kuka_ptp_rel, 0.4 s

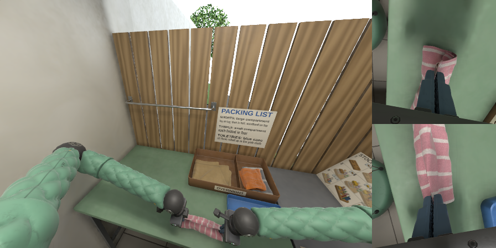R joints 72 46 -113 133 -140 60 10, 486 -74 90, 20 27 -94, 98 0 21, 2. L joints 72 49 -112 134 -138 69 6, 488 130 89, 20 -10 -97, 98 0 20, 2. Torso joints 832. Base. Camera 152 23 821, 86 22 -46, 25 -97 0

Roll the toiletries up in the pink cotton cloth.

R: PTP_REL {A1 -2.29, A2 -0.18, A3 -0.51, A4 -0.24, A5 -3.18, A6 0.06, A7 1.02}
R: GRIP(0.0)
L: PTP_REL {A1 -1.57, A2 -0.44, A3 -1.39, A4 -0.24, A5 -3.09, A6 -0.32, A7 1.52}
L: GRIP(0.0)
SET_torso({t1 1.9})
